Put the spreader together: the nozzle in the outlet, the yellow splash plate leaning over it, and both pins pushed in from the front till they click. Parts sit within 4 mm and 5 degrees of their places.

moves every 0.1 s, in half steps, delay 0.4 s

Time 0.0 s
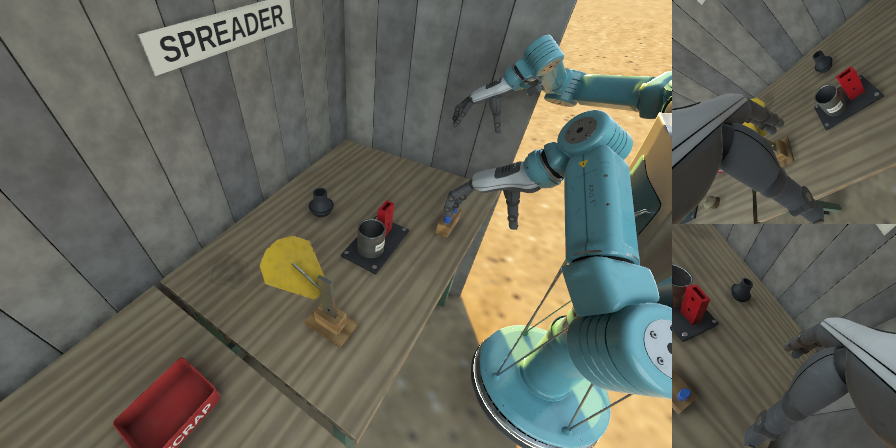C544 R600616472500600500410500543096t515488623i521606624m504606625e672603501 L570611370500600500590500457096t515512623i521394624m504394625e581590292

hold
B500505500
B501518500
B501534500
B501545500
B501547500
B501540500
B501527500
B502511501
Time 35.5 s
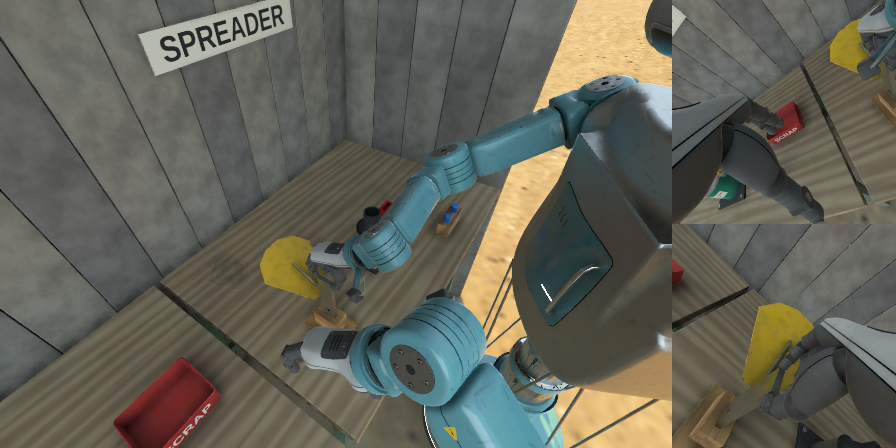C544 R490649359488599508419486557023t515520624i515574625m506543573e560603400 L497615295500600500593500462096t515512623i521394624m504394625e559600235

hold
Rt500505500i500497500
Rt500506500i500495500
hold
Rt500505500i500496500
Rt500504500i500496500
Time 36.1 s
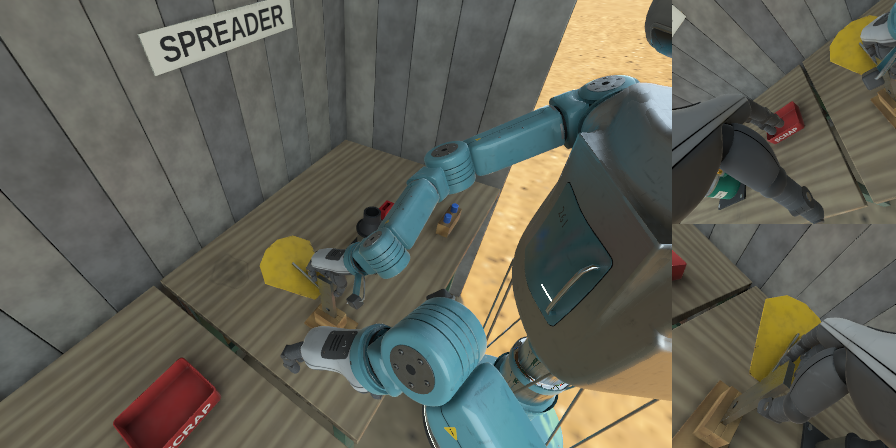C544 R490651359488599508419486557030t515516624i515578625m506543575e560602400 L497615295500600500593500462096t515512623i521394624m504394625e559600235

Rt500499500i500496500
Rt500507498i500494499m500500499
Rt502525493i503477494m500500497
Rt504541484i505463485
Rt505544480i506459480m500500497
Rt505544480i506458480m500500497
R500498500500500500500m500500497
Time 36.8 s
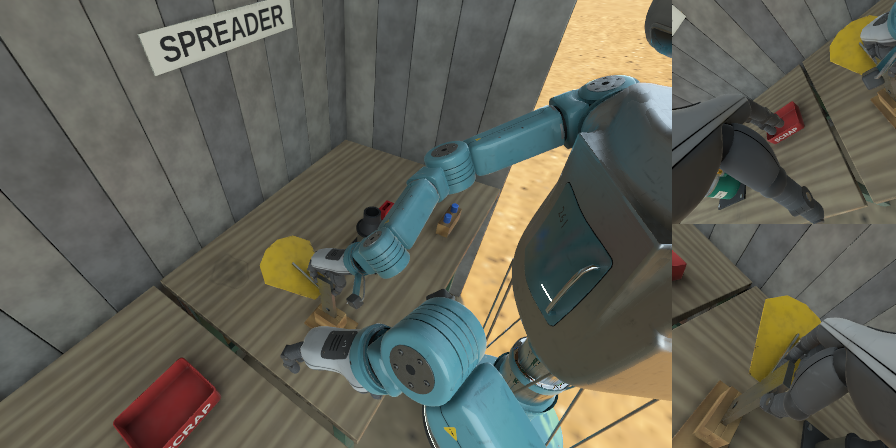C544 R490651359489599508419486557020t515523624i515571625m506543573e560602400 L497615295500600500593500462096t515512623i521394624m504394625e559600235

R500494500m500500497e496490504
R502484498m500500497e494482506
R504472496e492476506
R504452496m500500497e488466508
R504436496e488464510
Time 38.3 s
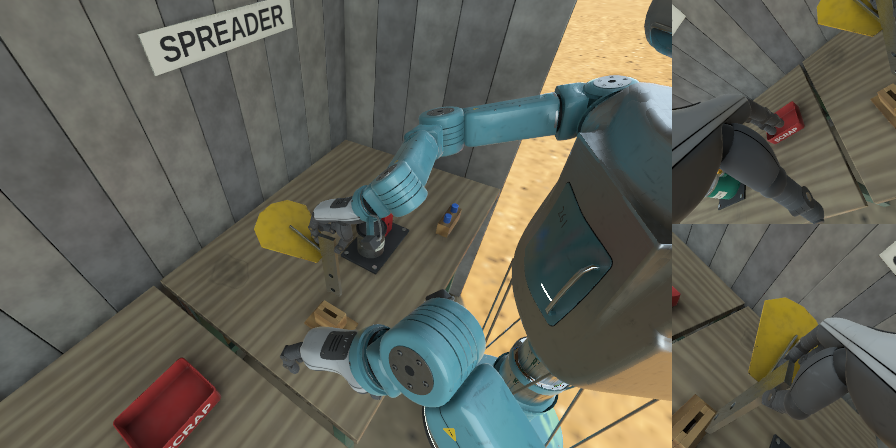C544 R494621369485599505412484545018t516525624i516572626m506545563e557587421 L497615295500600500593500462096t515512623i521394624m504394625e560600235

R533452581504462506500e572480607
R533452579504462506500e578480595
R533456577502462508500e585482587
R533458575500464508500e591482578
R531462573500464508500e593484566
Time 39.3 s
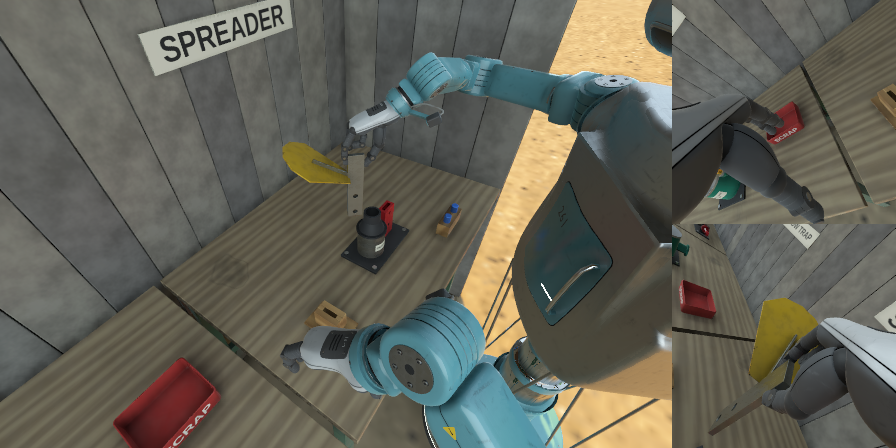C544 R511600412476597493406475479018t515525624i516572626m506545563e595578471 L497615296500600500593500462096t515512623i521394624m504394625e560600235

R543510569496462510500
R545518565496462510500
R549528559496462510500
R551536551494464508500
R549542541494466506500
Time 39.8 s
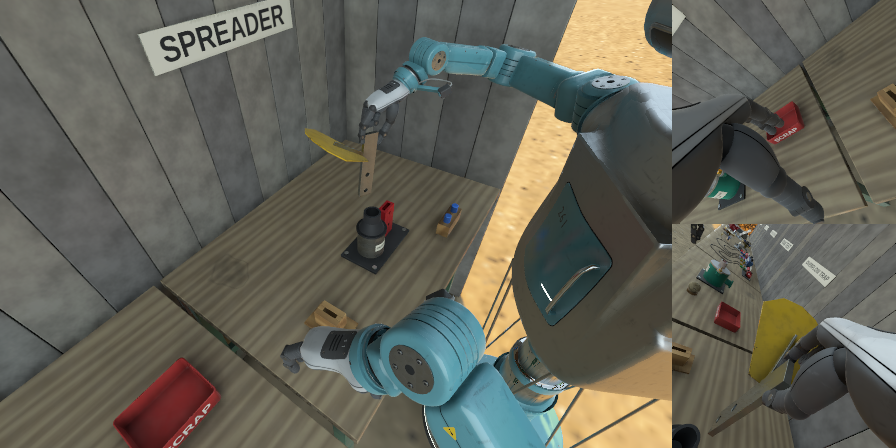C544 R521599431473595482420468449018t515525624i516572626m506545563e617577479 L497615296500600500593500462096t515512623i521394624m504394625e560600235

R545548531494470504500
R532546519496478502500
R522540512496484502500
R512526506
R506514502498496500500
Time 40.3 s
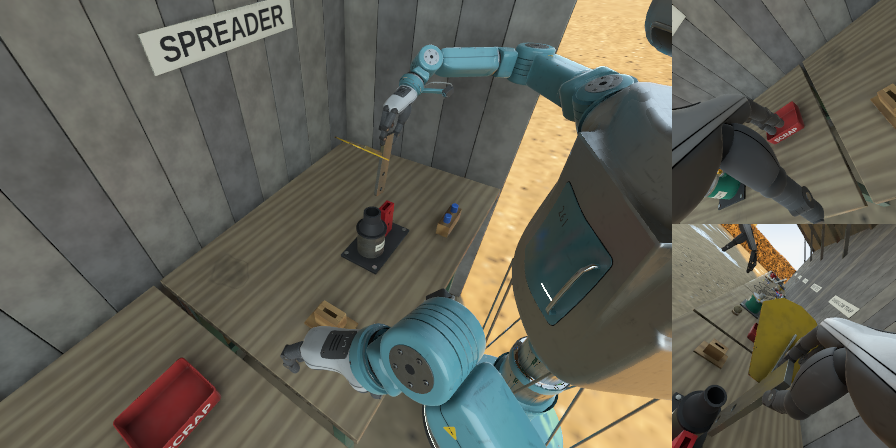C544 R533611444476593471441463429018t515525624i516572626m506545563e628577480 L497615296500600500593500462096t515512623i521394624m504394625e560600235

R504504498
hold
R502494498496500502500
hold
R500494500496500504500
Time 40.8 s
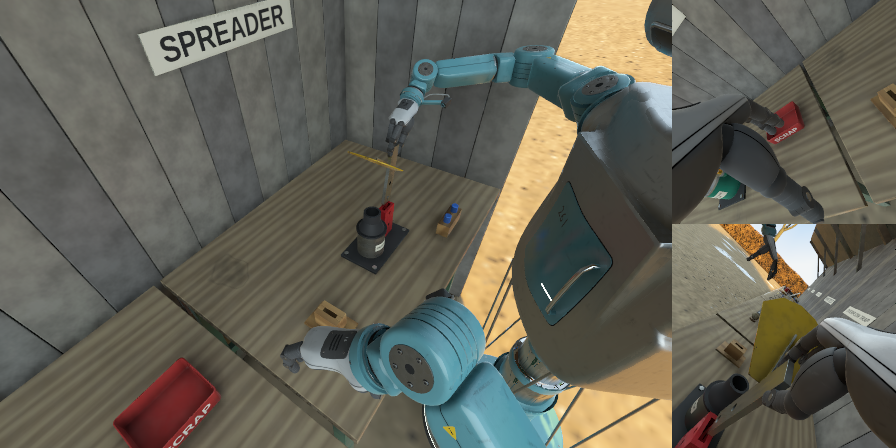C544 R537619446479593469446463424018t515525624i516572626m506545563e628579480 L497615296500600500593500462096t515512623i521394624m504394625e560600235

hold
hold
R502492500
hold
R502492500496500502500
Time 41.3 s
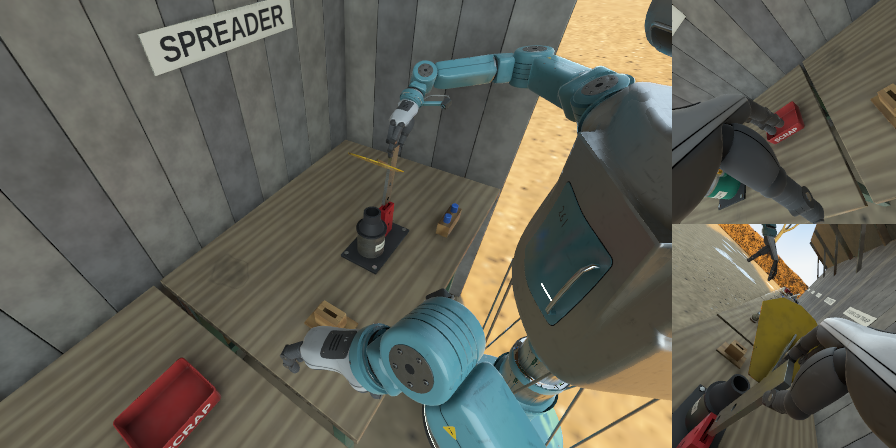C544 R537619446478592468447462425018t515525624i516572626m506545563e628579480 L497615296500600500593500462096t515512623i521394624m504394625e560600235

R502490498
hold
hold
Rt507542481
hold
R502498500
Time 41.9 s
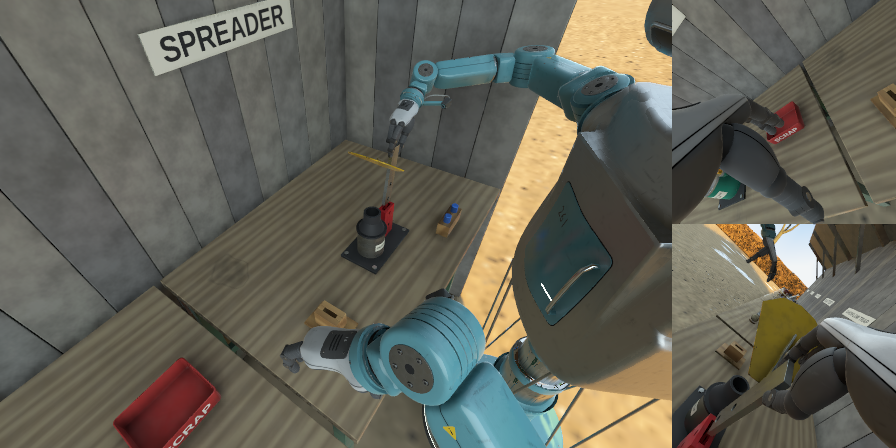C544 R537619445478592468447461425018t515525624i516572626m506545563e628578480 L497615296500600500593500462096t515512623i521394624m504394625e560600235

R502502502498502502500
R502506502500502500500
R502504502
R502504500
R500504500
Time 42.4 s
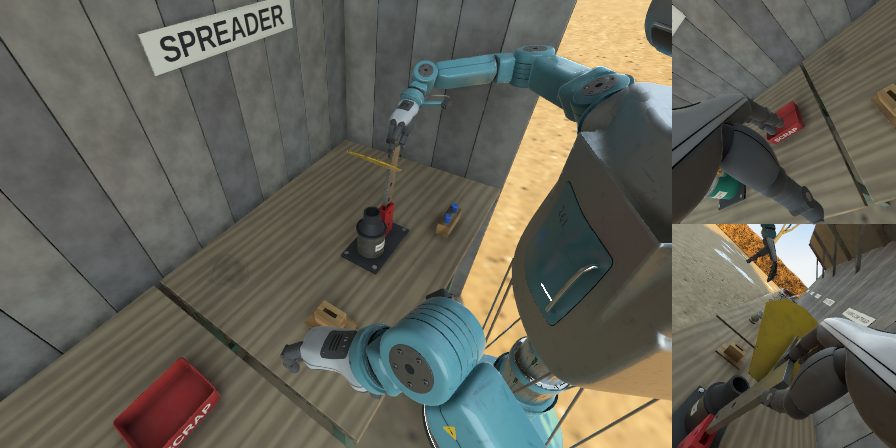C544 R537619446478592468447461425018t517525624i516572626m506545563e628578480 L497615296500600500593500462096t515512623i521394624m504394625e560600235

R502504500498500502500
R504502504500500500500
R506504504
Rt503542481i507456478
hold
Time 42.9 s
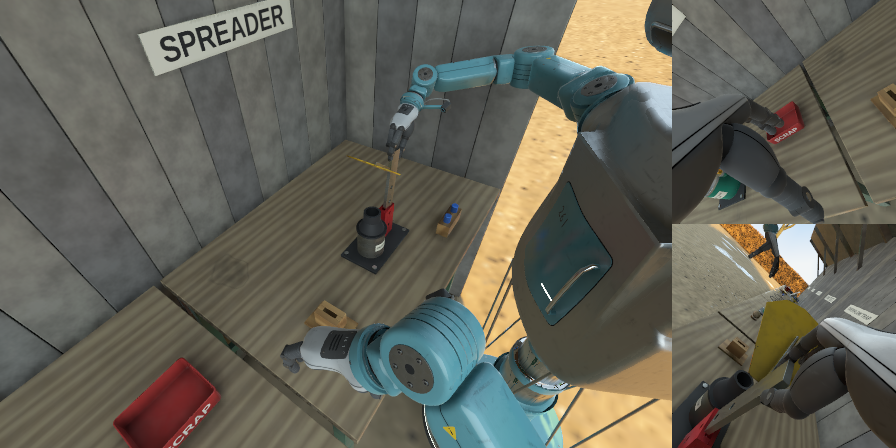C544 R537622446478593469446462425018t518525624i516572626m506545563e628579480 L497615296500600500593500462096t515512623i521394624m504394625e560600235

R500502502500500500500
hold
hold
R502492500498500502500
R502484500
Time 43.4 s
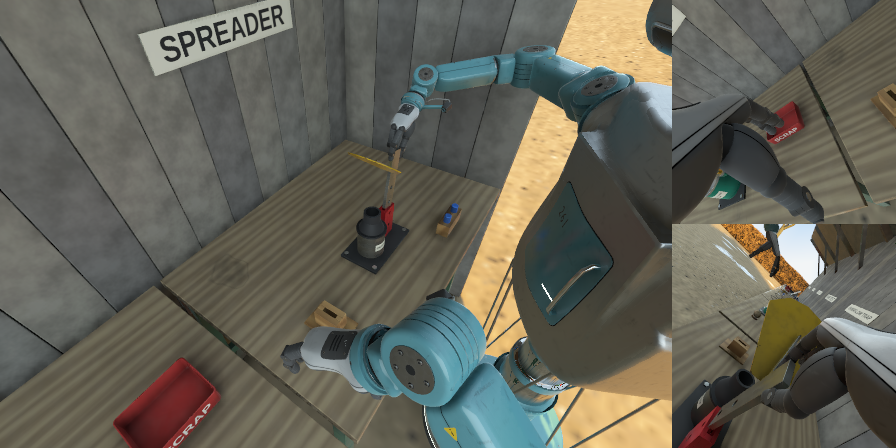C544 R538622447479593470446463425018t517525624i515572625m506545563e628579480 L497615295500600500593500462096t515512623i521394624m504394625e560600235

R500482500
R500480500
hold
hold
hold
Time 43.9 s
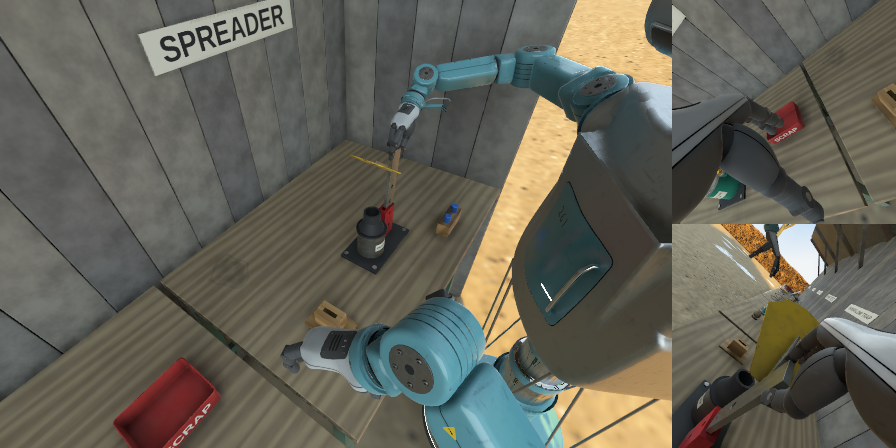C544 R538622447479593470446464424018t517525624i515572625m506545563e629578480 L497615296500600500593500462096t515512623i521394624m504394625e560600235

Rt502542481
hold
R500492498
R498494498
hold
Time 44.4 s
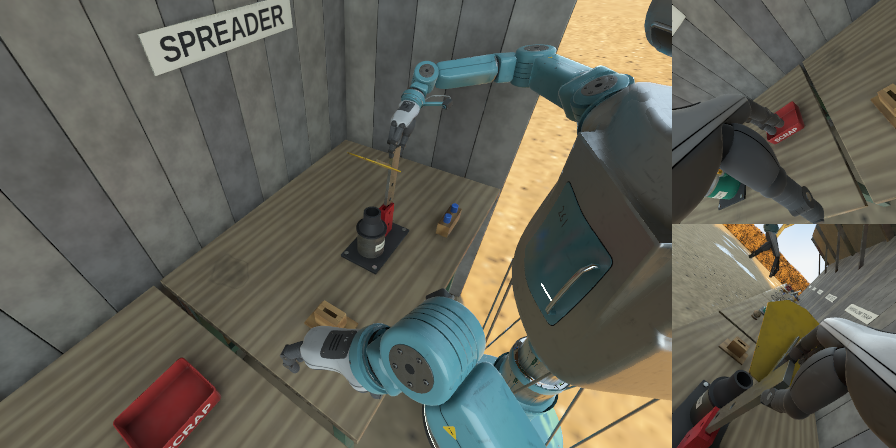C544 R538620447479593470446464424018t517525624i515572625m506545563e629578480 L497615296500600500593500462096t515512623i521394624m504394625e560600235

hold
hold
R502492498
R502492498496502502500
R502492498
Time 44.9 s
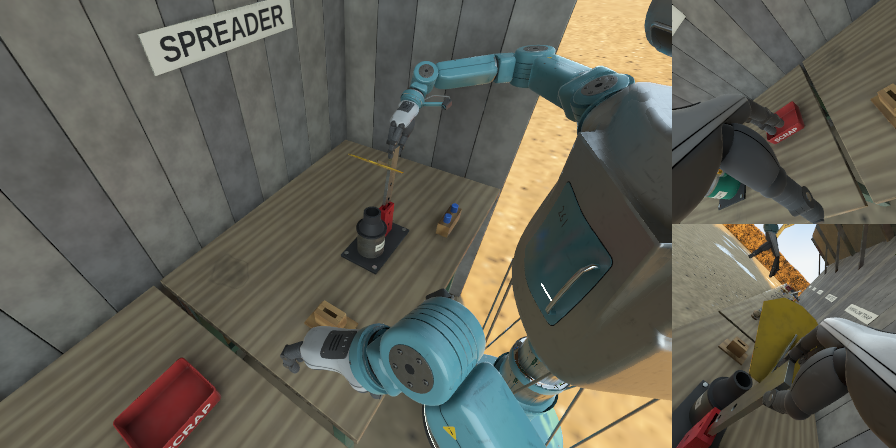C544 R537620447479593470446464424018t514525624i515572625m506545563e628578480 L497615296500600500593500462096t515512623i521394624m504394625e560600235

R502494498
R500498496
R500500498496500504500
R500504498
R502504500498500502500
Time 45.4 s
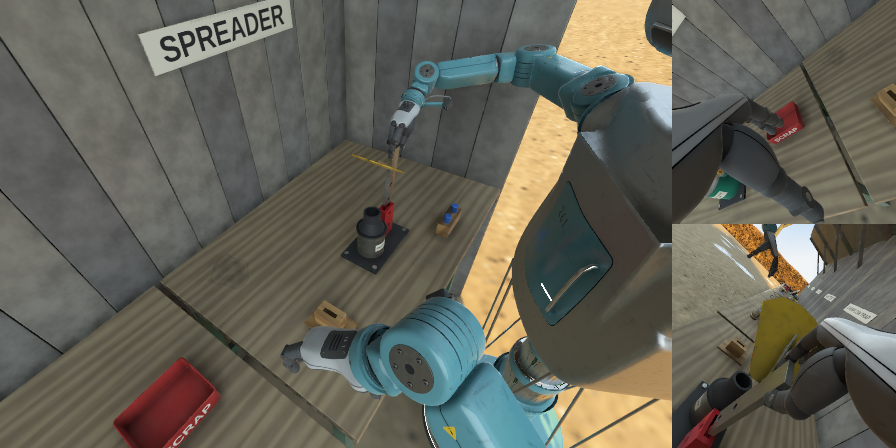C544 R538620446479593470445463425018t514525624i515572625m506545563e629578480 L497615296500600500593500462096t515512623i521394624m504394625e560600235

R504504502
R504500504500500500500t507541482
R504498504
hold
hold
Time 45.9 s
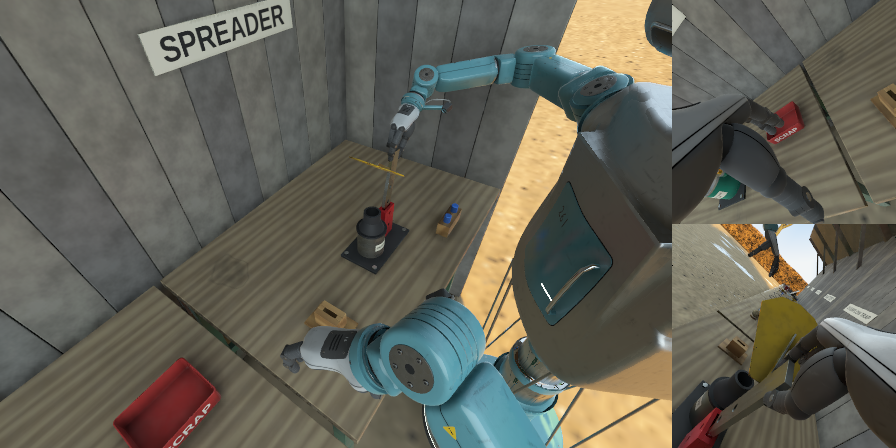C544 R538623446478593470445463425018t514525624i515572625m506545563e629579480 L497615296500600500593500462096t515512623i521394624m504394625e560600235

hold
R496500492504500498500
R488508482510498494500
R484518476512498492500
R486526476512500492500
R490536480510500494500
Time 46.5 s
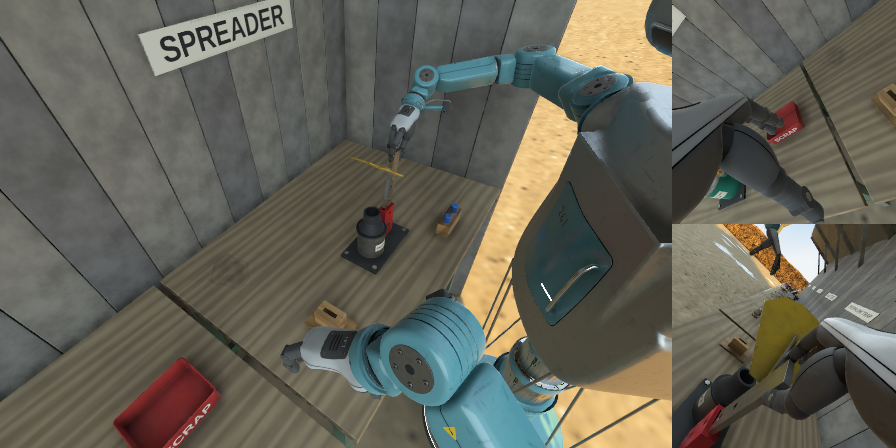C544 R538623446479593471445464425018t515525624i515571625m506545563e628579480 L497615296500600500593500462096t515512623i521394624m504394625e560600235

R492544486506500496500
R496550492e482514496
R498550498e490510498
R502542500
R502528500
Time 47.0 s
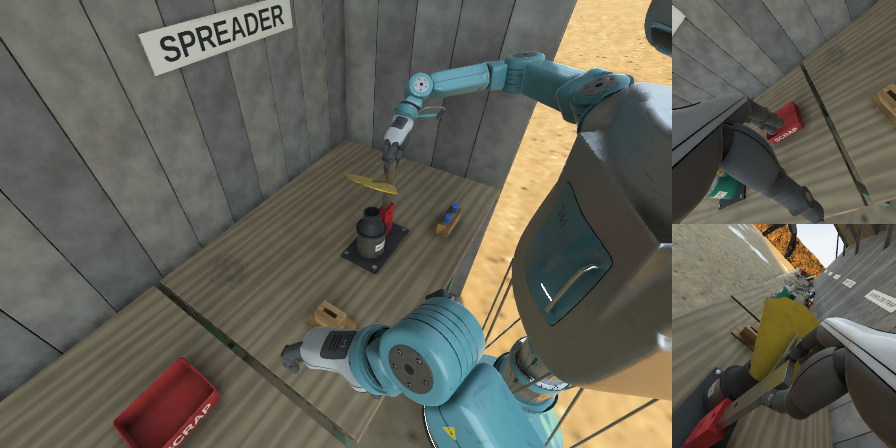C544 R535631442486597481443476421018t515525624i515572625m506545563e623582479 L497615295500600500593500462096t515512623i521394624m504394625e560600235

R502512498
hold
hold
hold
hold
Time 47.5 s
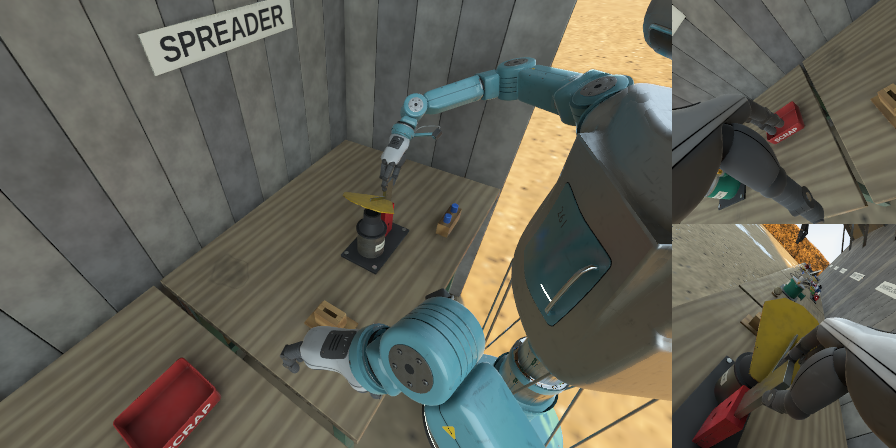C544 R534644441488598482443478421018t515525624i515572625m506545563e620586478 L497615296500600500593500462096t515512623i521394624m504394625e559600235

R500498500502500500500t502522493i503476492
R500496500t500499500i500499500
R502494500i500501500
R502494502498500500500t500499500i500502500
R502496502t500499500i500501500
R502494500t500498500i500501500
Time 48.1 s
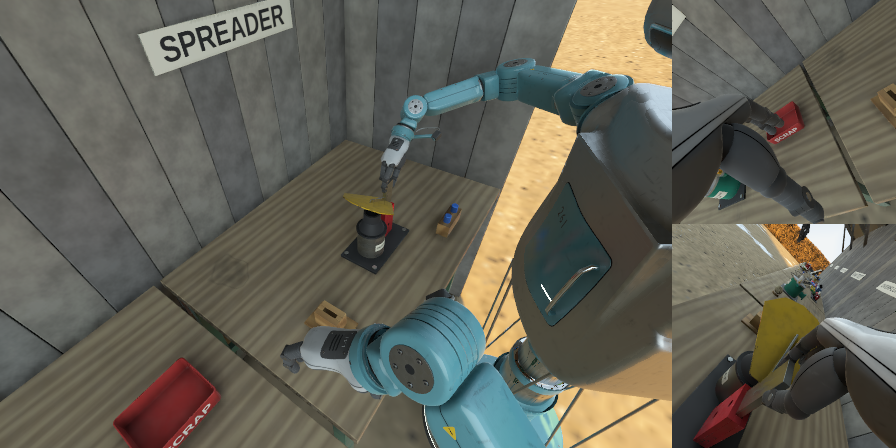C544 R534644441488598484443480420019t515525624i515572625m506545563e619586478 L497615295500600500593500462096t515512623i521394624m504394625e559600235

R502480500t500490500i501507500m500499504
R502466500t500488500i501512499m500499507
R500452500i501511499m500499509
R500448500t500495500i500503500
R500466500i500497500m500500504
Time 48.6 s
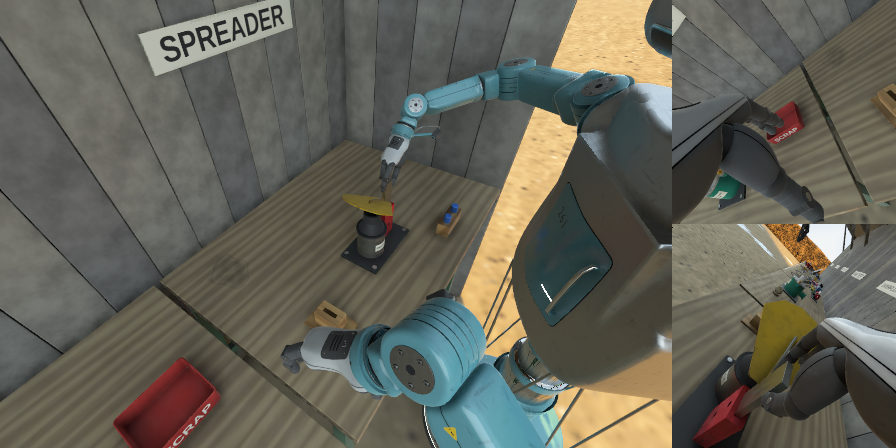C544 R534643441488598483443479421023t515522624i515576626m506545563e620586478 L497615295500600500593500462096t515512623i521394624m504394625e559600235

Ri499495500m500500502
Rm500500502
R500500500t500501500
hold
hold
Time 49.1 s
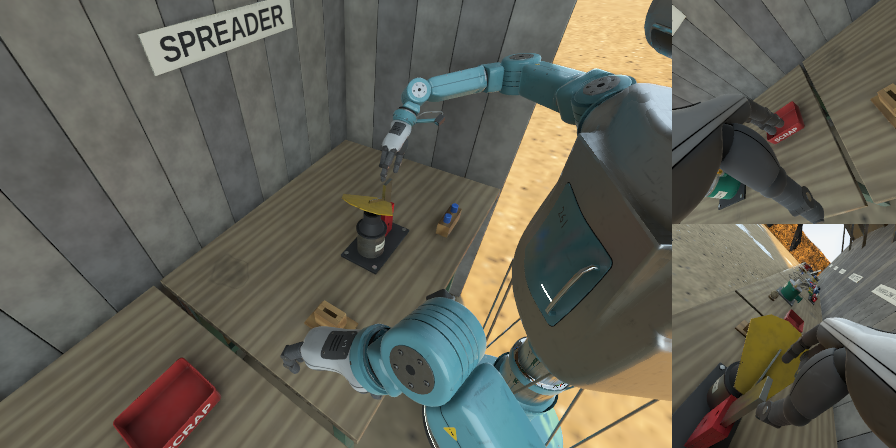C544 R534633441488598483443479421039t515511624i516585625m506543572e621583479 L497615295500600500593500462096t515512623i521394624m504394625e559600235

hold
R500502502
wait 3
Rt500499501i501501501m500500501
Rt500494501i502507501m499501511
Rt500486501i505512502m498515535
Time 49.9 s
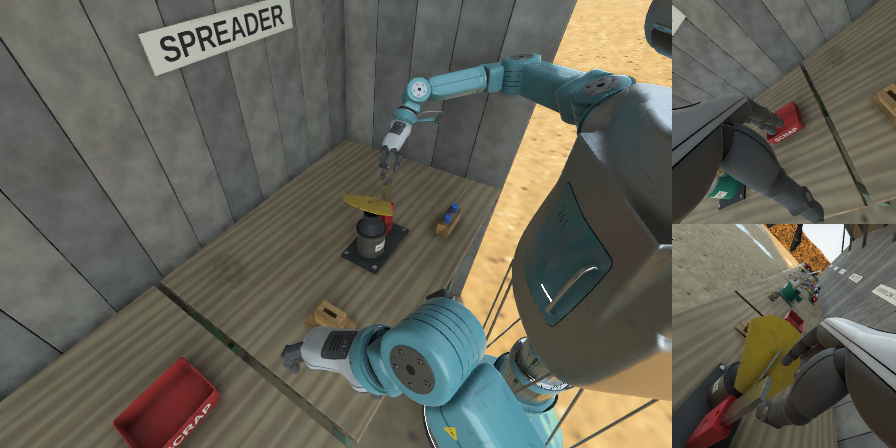C544 R534633441488598483443479421036t515511624i515582625m506543574e621583479 L497615295500600500593500462096t515512623i521394624m504394625e559600235

Rt500481499i507519499m499537547
Rt500482498m501558538
Ri505510498m502544519
Ri502505499m502529503
Rm501513499
hold
R512500498500498498500t500508501i500495501m500494499
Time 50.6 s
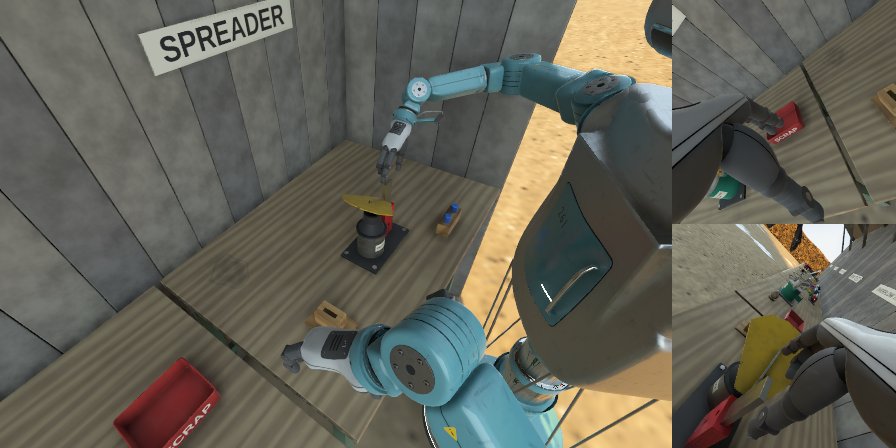C544 R534633441488598483443479421081t515492624i521601626m505575623e621583479 L497615295500600500593500462096t515512623i521394624m504394625e559600235

R536498491504492492500t500514502i500489501m500489500
R562502489506486486500t500517501i500486501m500488500
R582508489504480482500t500513500i500489500m500488500
R586524495502476482500t500511500i500489500m500488500
R578546507498474488500t500512500i500489500m500488500
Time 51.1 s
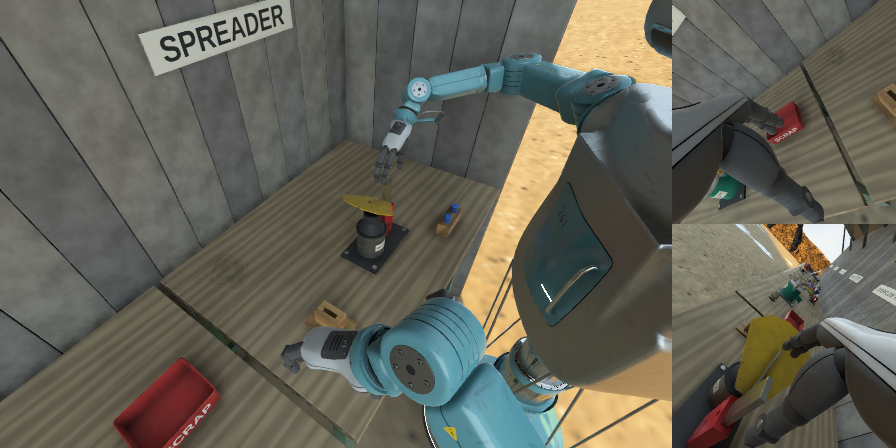C544 R536633440490598483444480420095t515492624i523602625m507602625e623582479 L497615295500600500593500462096t515512623i521394624m504394625e559600235

R566566515496474492500t500514500i500489500m500488500
R556576521498476494500i500489500m500488500
R556578517502476492500t500502500i500498500m500498500
R562574511506474490500t501516497i500491499m500491498
R570568505508474488500t500501500i500496500m500497500
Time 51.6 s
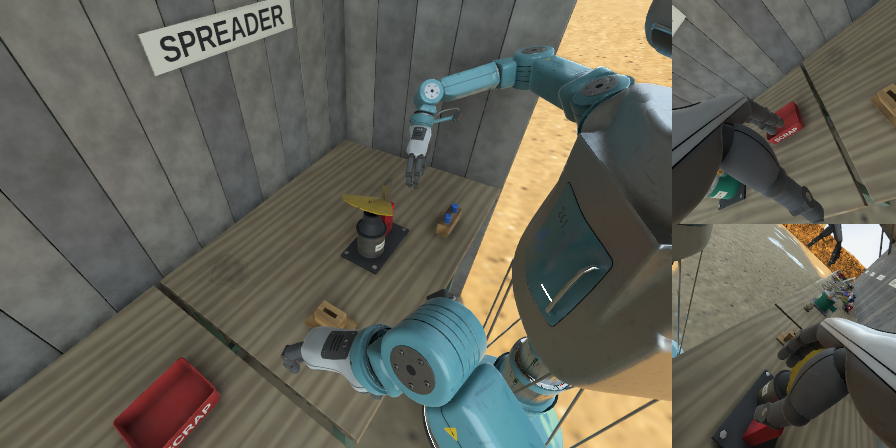C544 R555638439504599485457488411059t515511624i523585626m507584625e629579480 L497615295500600500593500462096t515512623i521394624m504394625e559600235

R576560499510474484500t501510498i500492499m500493498
R566554495510478486500t500494501i501500500m500501501
R546550495508484490500t500496501i500501500
R526538498506492494500
Ri500501500
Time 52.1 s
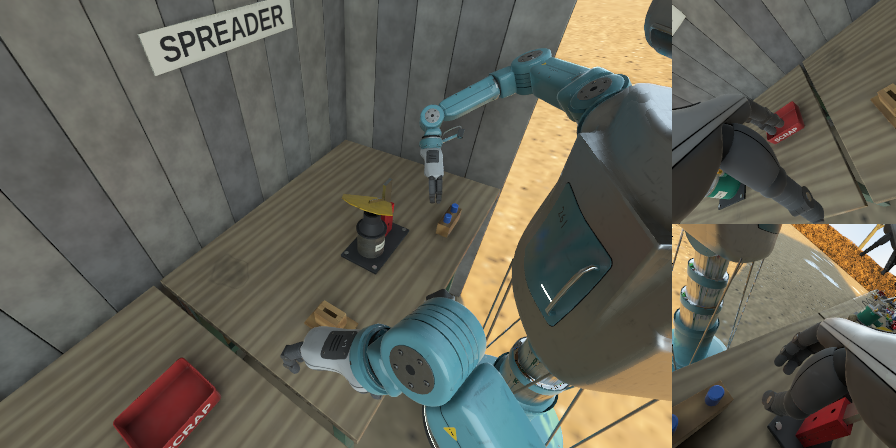C544 R572658443515598489478493403030t516527623i523572625m507572624e630582479 L497615295500600500593500462096t515512623i521394624m504394625e559600235

hold
hold
hold
hold
R498500500
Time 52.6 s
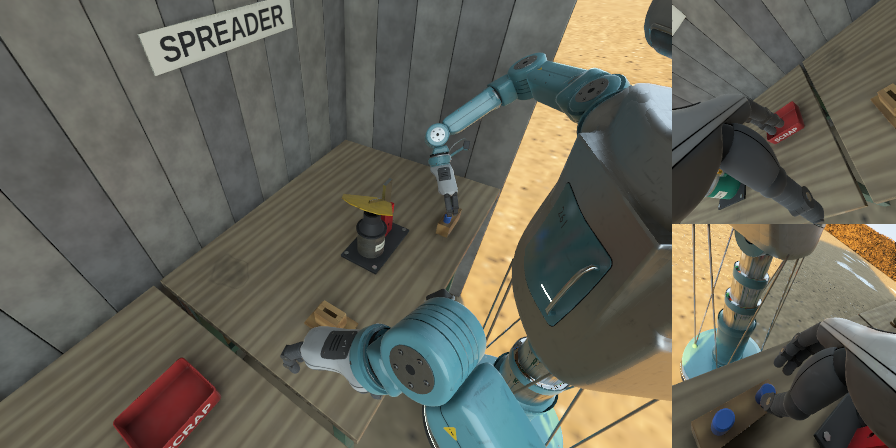C544 R584669443524597498490500401036t515522625i524572625m507572625e630585479 L497615295500600500593500462096t515512623i521394624m504394625e559600235

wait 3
R500522500500498500500t500502500m500499500
R500544498t500508499i500497500m500496499e480518496
R500550498t500502500i500498500m500498500
R500542500500500500500t500505499i500498500m500497499
R502526500t500498500m500500501
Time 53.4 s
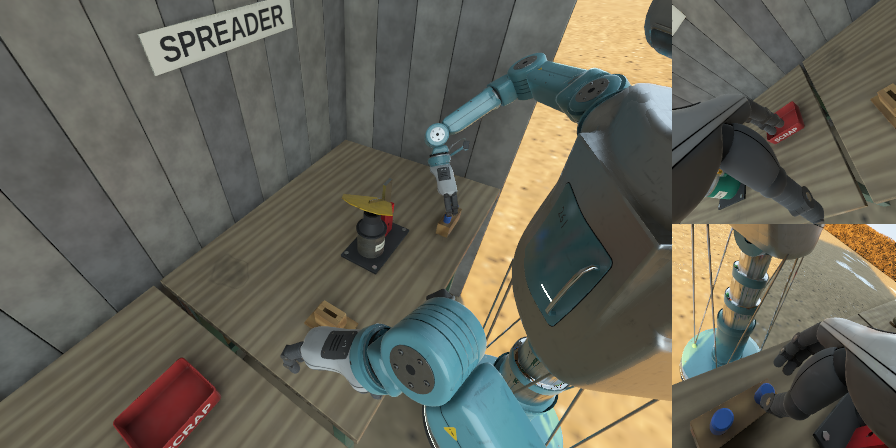C544 R583670443524597498490500400035t515522625i524572625m507572625e629586479 L497615295500600500593500462096t515512623i521394624m504394625e559600235

Rt500498500
Rm500501500
R500500500
Rt500502500i500498500m500496499
Rt500504500i500496500m500495500
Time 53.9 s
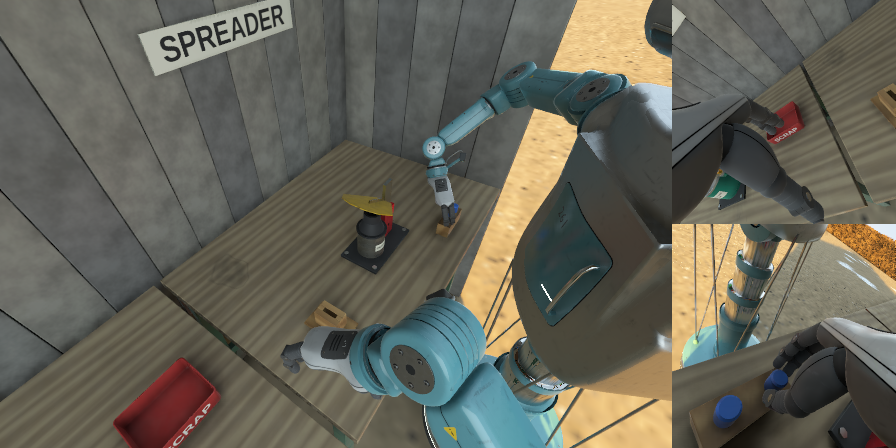C544 R584679443524597498491500400030t515525624i524570625m507570626e625590478 L497615295500600500593500462096t515512623i521394624m504394625e559600235

Ri500496500
Rt500504500i500496500m500496500
Rt500503500i500496500m500495500
Rt500503500i500496500
Rt500503500i500496500m500495500
Rt500499500i500495500m500501500
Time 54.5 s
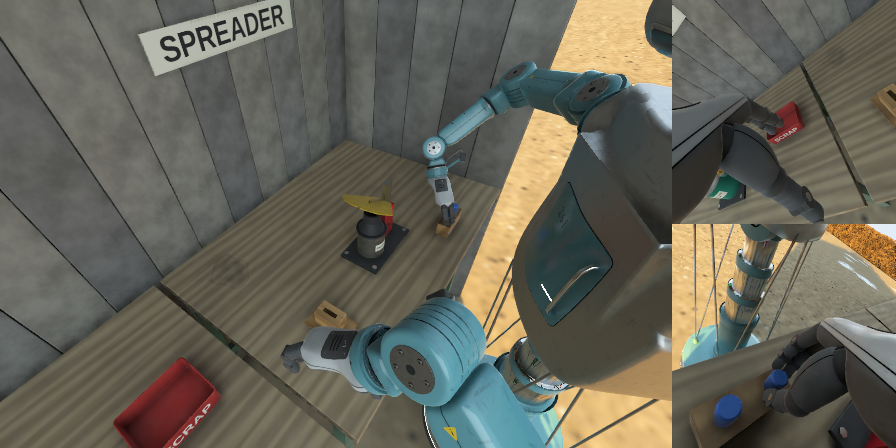C544 R584679443524597498491500400022t515528624i524566625m507565625e625590478 L497615295500600500593500462096t515512623i521394624m504394625e559600235

Rt499500500i500499500m500499500
Rt500507498i499498499m500497498
Rt501514497i499497499m499494498
Rt501512497i499497499
R500496500t501511497i499495498
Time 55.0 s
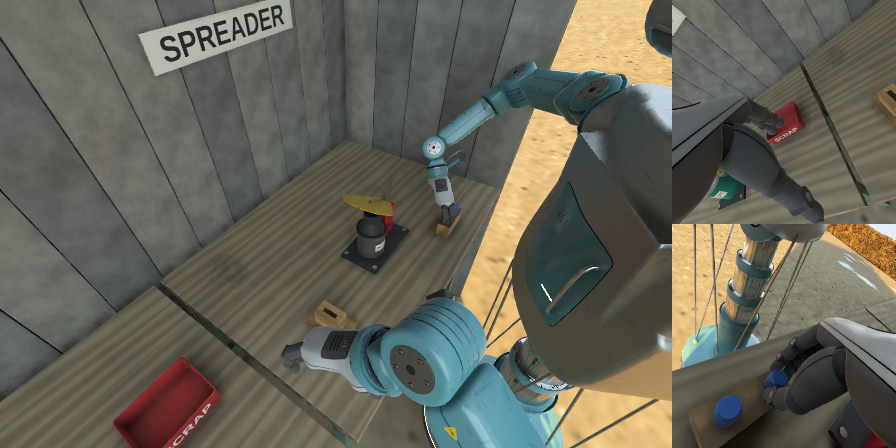C544 R584679443524597498491500400018t515528625i524561626m507562625e625590478 L497615295500600500593500462096t515512623i521394624m504394625e559600235

R500478500m500494498
R500456500t501511497i499493498m500493498
R500436500t501512497
R498428496502500502500
R484440486508500510500t501513496m500493497
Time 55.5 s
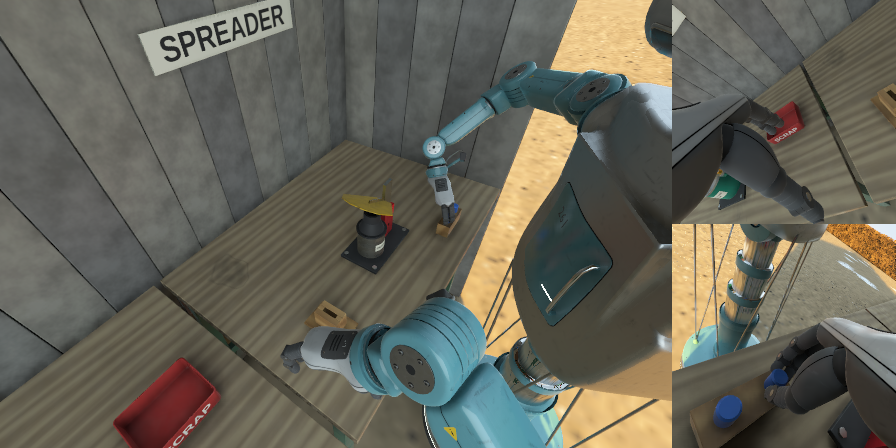C544 R584677443524597498490500400015t515531624i524562625m506561625e626589478 L497615295500600500593500462096t515512623i521394624m504394625e559600235

R468460477514500518500t501515496i499493498
R457484471520500524500t501517494i499492497m500492496
R455500469522500528500
R462506471523500530500
R468510479525500530500
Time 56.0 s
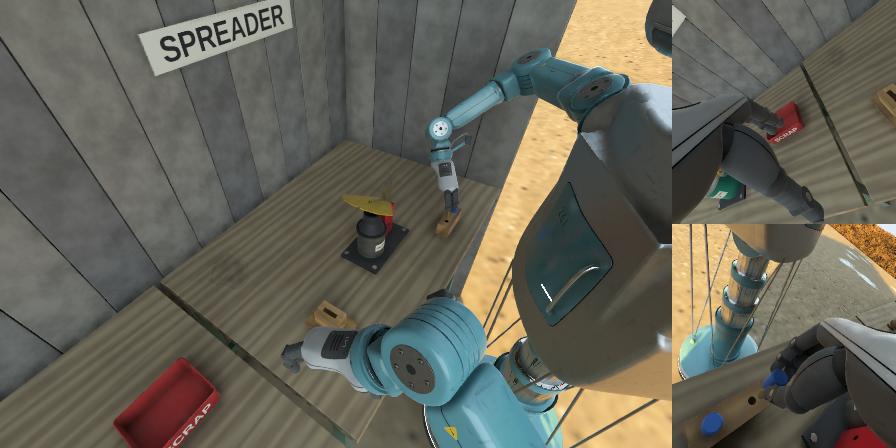C544 R581663441519598502491504401015t516531624i524561625m506560625e631582479 L497615295500600500593500462096t515512623i521394624m504394625e559600235

R476516486524498528500
R484520492525498530500
R490522494523498532500
R494522496523498532500
R494524496523496532500
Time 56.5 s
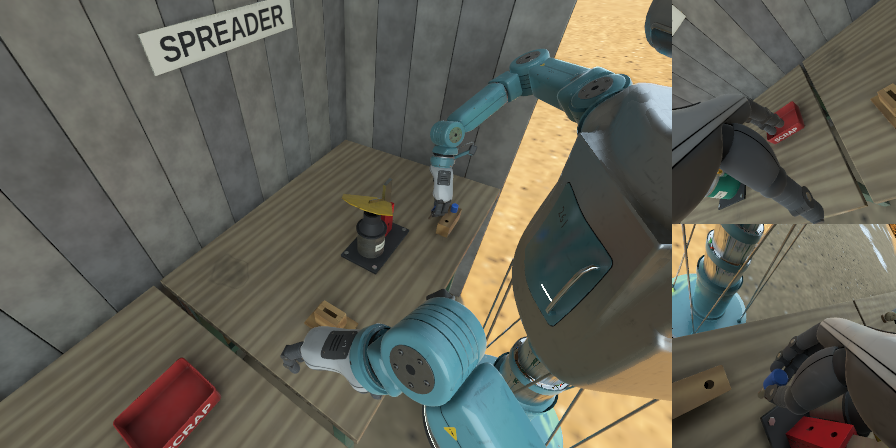C544 R569664435492596526487525404014t516532624i524561625m506560625e629583479 L497615295500600500593500462096t515512623i521394624m504394625e559600235

R492524494523496532500
R490524490521496532500
R488524488521496532500
R486522488521496534500
R486522488521496534500
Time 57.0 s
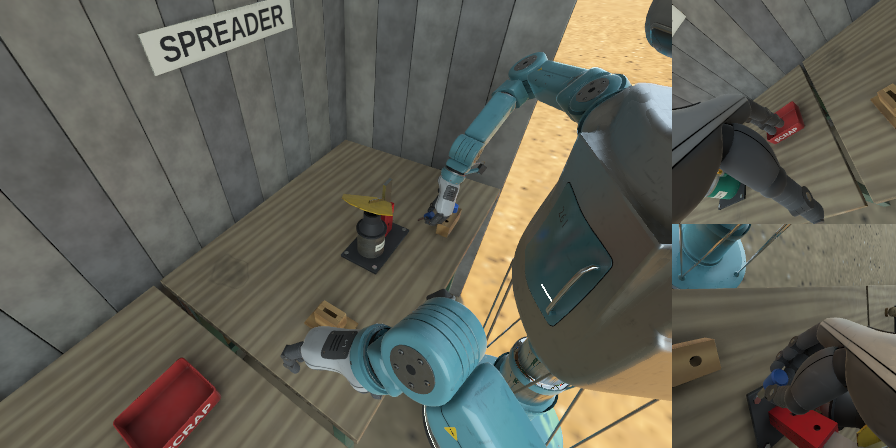C544 R566670434465583544480539410014t516532624i524561625m506560625e630586479 L497615295500600500593500462096t515512623i521394624m504394625e559600235

R484522486521496534500
R482522484521498534500
R482522482521498534500t500516495e490558476
R482522482521496534500
R480522482521496534500
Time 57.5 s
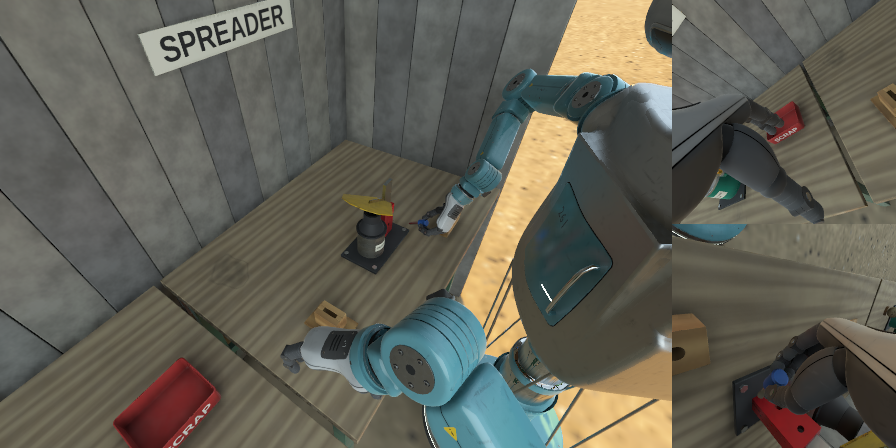C544 R562675431442559556470548418014t516532624i524561625m506560625e629598476 L497615295500600500593500462096t515512623i521394624m504394625e559600235

R478522484519498532500
R472516494514498524500
R466510507510498516500
R476504508
hold
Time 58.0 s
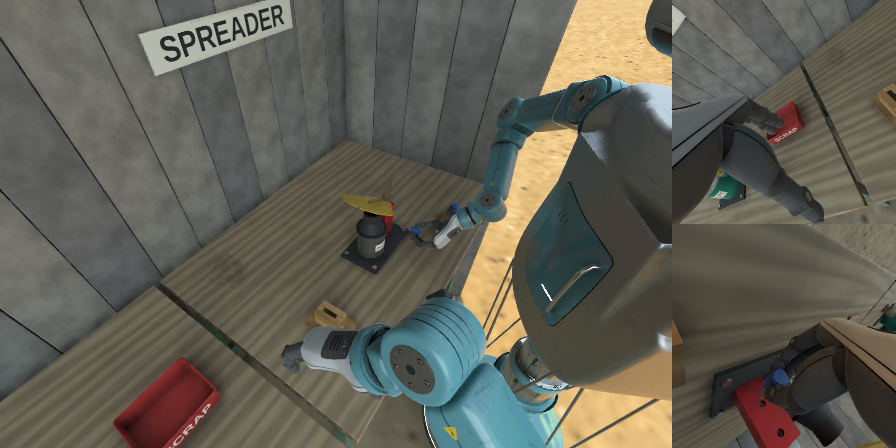C544 R556680427428529563456551426014t516532624i524561625m506560625e627613468 L497615295500600500593500462096t515512623i521394624m504394625e559600235

hold
hold
hold
R490500508502498504500
R482502514504498506500
R480502516
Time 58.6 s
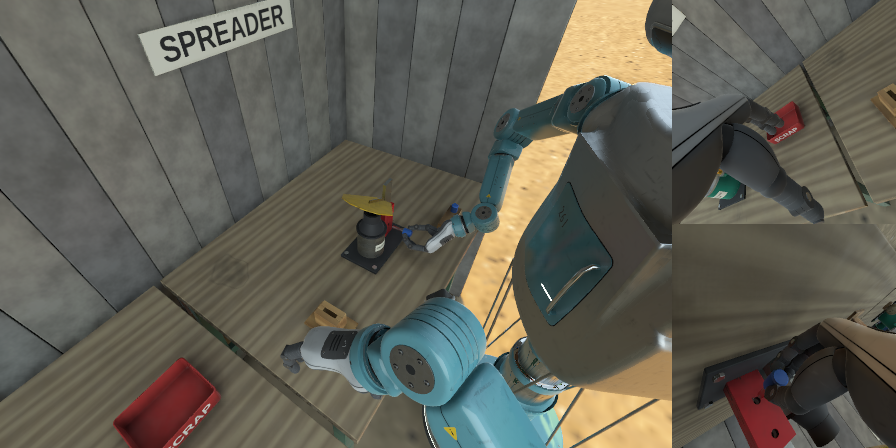C544 R551681428425520563453551428014t516532624i524561625m506560625e626616466 L497615295500600500593500462096t515512623i521394624m504394625e559600235

R482500514
R488498510
hold
hold
hold
